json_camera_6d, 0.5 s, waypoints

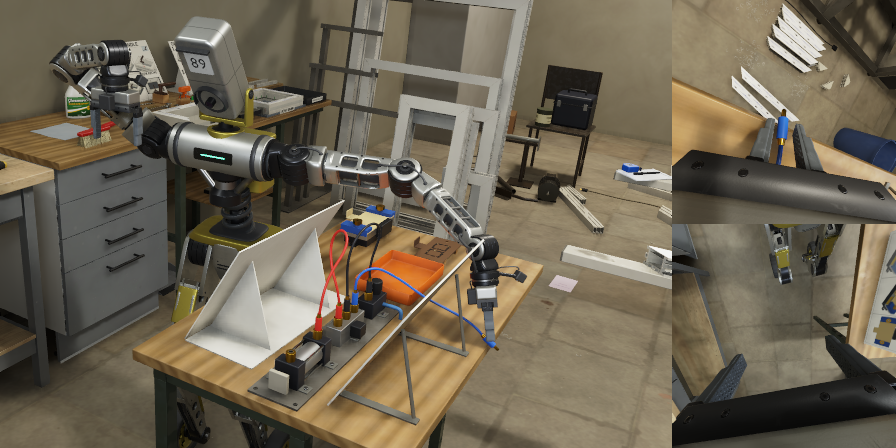R -551 -219 1785, -7 93 37, 93 19 -30, 110. L 368 265 1691, 10 100 2, -20 4 -98, 27. Base. Camera 865, 7 -93 -37
{"right": {"position": [-0.551, -0.219, 1.785], "rotation": [0.348, -0.323, 0.880, 0.935, 0.191, -0.299], "gripper": 0.110}, "left": {"position": [0.368, 0.265, 1.691], "rotation": [0.975, -0.090, -0.203, -0.201, 0.036, -0.979], "gripper": 0.027}, "base": [0.000, 0.000, 0.000]}

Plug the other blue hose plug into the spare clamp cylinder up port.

{"right": {"position": [-0.551, -0.218, 1.785], "rotation": [0.348, -0.323, 0.880, 0.935, 0.192, -0.299], "gripper": 0.110}, "left": {"position": [0.368, 0.269, 1.693], "rotation": [0.975, -0.090, -0.203, -0.201, 0.036, -0.979], "gripper": 0.000}, "base": [0.000, 0.000, 0.000]}
